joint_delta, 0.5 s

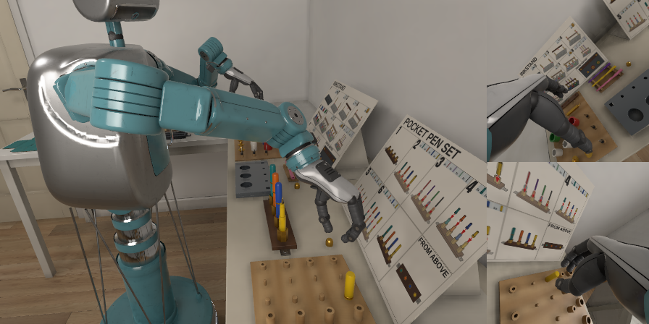R joints 113 59 -123 100 -129 73 -79, 557 -427 129, 5 -6 -100, 66 -75 7, 24, tips 15 27 124, 24 66 125, 6 66 125. L joints 50 48 -23 143 51 -114 56, 409 238 225, 0 0 -100, -100 0 0, 96, tips 15 12 123, 21 -106 124, 4 -106 125. Torso joints 291. Base. Camera 388 -909 492, 0 92 -40, 100 -3 -7

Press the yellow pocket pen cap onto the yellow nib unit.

R467563485434473275303501t500500500i500501500m500500500 L503500501500502498500500 T499 B500500500
